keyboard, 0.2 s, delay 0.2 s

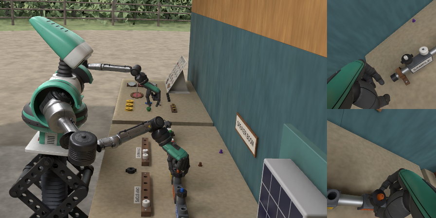R 89 685 1434, 0 100 1, 94 0 -34, 17, tips 12 25 124, 16 69 125, 6 44 63, -10 43 56, -22 42 51. L -33 606 2160, 0 100 1, -100 0 -6, 12, tips 15 -28 125, 15 -66 126, 7 -44 74, -10 -40 66, -22 -39 60. Base. Camera 1632, 1 28 96, 100 -4 0

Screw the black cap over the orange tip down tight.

R> d1 e3 x15
